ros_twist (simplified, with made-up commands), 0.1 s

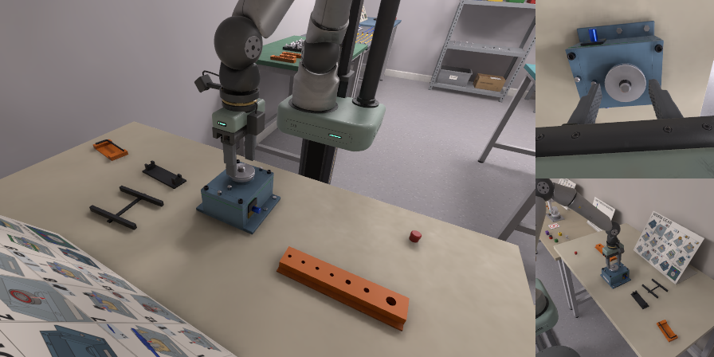R 511 16 109, 0 0 -100, -100 0 0, 60. Base. Camera 918 285 421, -72 -37 -59, -47 88 4

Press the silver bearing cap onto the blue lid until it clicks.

twist: {linear: {x: 0.000, y: 0.000, z: 0.000}, angular: {x: 0.00, y: 0.00, z: 0.00}}
gripper: {position: 0.020}
cmd_vel: {linear: {x: 0.000, y: 0.000}, angular: {z: 0.00}}
